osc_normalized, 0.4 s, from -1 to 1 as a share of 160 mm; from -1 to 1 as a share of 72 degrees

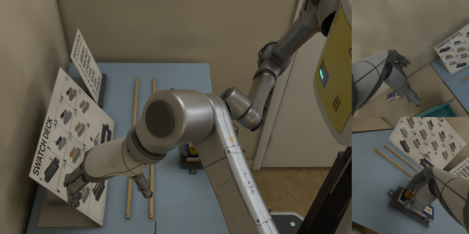R 429 -117 64, 0 -1 -100, 100 1 0, 34, tips 14 25 134, 25 76 136, 7 76 135, -11 44 70. L 617 302 478, 0 0 -100, -100 0 0, 104, tips 9 10 133, 25 -112 135, 6 -113 135, -11 -113 131. Base. Camera 527 689 1076, -3 -69 -73, -100 2 2

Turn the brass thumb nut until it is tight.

[0.006, -0.012, -0.006, -0.001, 0.000, 0.609, 0.35, 0.000, 0.000, 0.000, 0.000, 0.000, 0.000, 0.000, 0.000, 0.000, 0.000, 0.000, 0.000, 0.002, -0.012, 0.002, 0.000, 0.000, 0.000, -1.00, 0.000, 0.000, 0.000, 0.000, 0.000, 0.000, 0.000, 0.000, 0.000, 0.000, 0.000, 0.000, 0.000, 0.000, 0.000]
